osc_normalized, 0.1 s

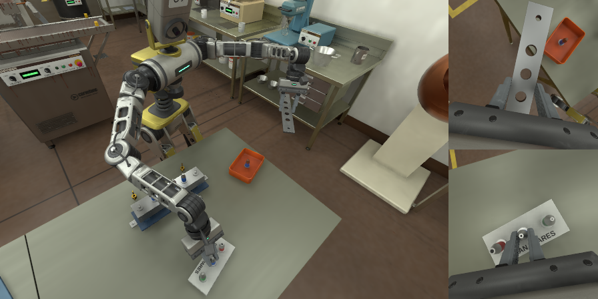R 588 -522 44, 41 -15 -90, -34 -94 1, 17. L 575 98 224, 12 -29 -95, -93 -38 0, 43. Base. Camera 692 -684 741, -32 61 -73, 86 50 4

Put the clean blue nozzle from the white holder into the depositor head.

[-0.003, -0.001, 0.037, 0.000, 0.000, 0.000, 0.83, 0.000, 0.000, 0.000, 0.000, 0.000, 0.000, 0.38, 0.000, 0.000, 0.000]
